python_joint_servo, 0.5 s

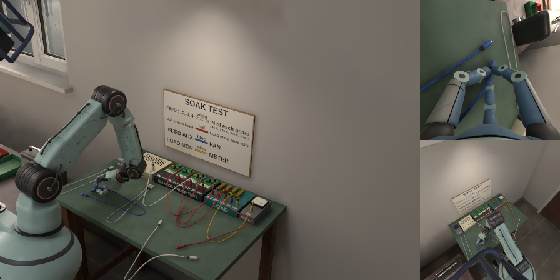R joints 6 42 118 63 57 -107, 343 149 28, -19 76 -62, 76 51 39, 2, tips 0 -7 146, 10 6 148, -7 3 146. Torso joints 262. Base. Camera -757 -1201 1131, 74 51 -45, 58 -81 3
arm.servo_j([0.098, 0.733, 2.051, 1.098, 0.999, -1.869])
arm.gripper.move(0.002)
arm.move_thumb(0.000, -0.007, 0.146)
arm.move_index(0.010, 0.006, 0.148)
arm.move_middle(-0.007, 0.003, 0.146)
torso.move(0.262)
base.move(0.000, 0.000, 0.000)

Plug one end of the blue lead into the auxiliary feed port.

arm.servo_j([0.065, 0.562, 2.071, 0.908, 0.952, -1.342])
arm.gripper.move(0.000)
arm.move_thumb(0.000, -0.001, 0.144)
arm.move_index(-0.005, -0.003, 0.139)
arm.move_middle(0.000, 0.003, 0.143)
